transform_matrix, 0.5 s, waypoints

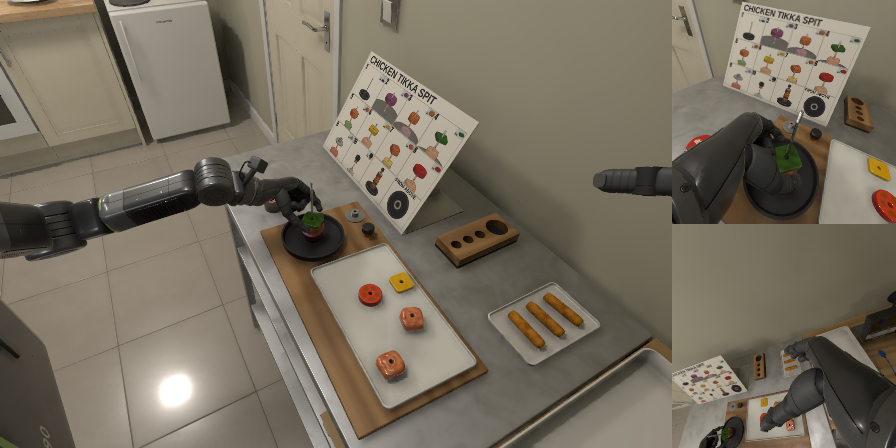R 505 -258 504, 28 77 -57, 81 -51 -29, 96, tips 15 -12 123, 21 106 124, 4 106 125, -13 107 122, -28 104 102. L 545 248 85, 36 -61 -71, -87 -50 0, 36, tips 16 -12 124, 15 -82 126, 6 -43 74, -10 -40 65, -22 -40 58. Camera 189 -271 675, 45 55 -70, 78 -62 2
right matrix: 0.515 0.809 0.282 0.505 0.383 -0.512 0.769 -0.258 0.766 -0.288 -0.574 0.504; gripper: 0.096; thumb: 0.015 -0.012 0.123; index: 0.021 0.106 0.124; middle: 0.004 0.106 0.125; ring: -0.013 0.107 0.122; little: -0.028 0.104 0.102
left matrix: 0.352 -0.866 0.356 0.545 -0.612 -0.501 -0.612 0.248 0.708 -0.002 -0.706 0.085; gripper: 0.036; thumb: 0.016 -0.012 0.124; index: 0.015 -0.082 0.126; middle: 0.006 -0.043 0.074; ring: -0.010 -0.040 0.065; little: -0.022 -0.040 0.058

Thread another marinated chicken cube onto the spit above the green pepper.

right matrix: 0.517 0.808 0.283 0.505 0.383 -0.514 0.768 -0.259 0.766 -0.289 -0.575 0.503
left matrix: 0.358 -0.864 0.355 0.526 -0.615 -0.504 -0.607 0.263 0.703 -0.001 -0.711 0.100; thumb: 0.015 -0.011 0.124; ring: -0.010 -0.040 0.066; little: -0.022 -0.040 0.059
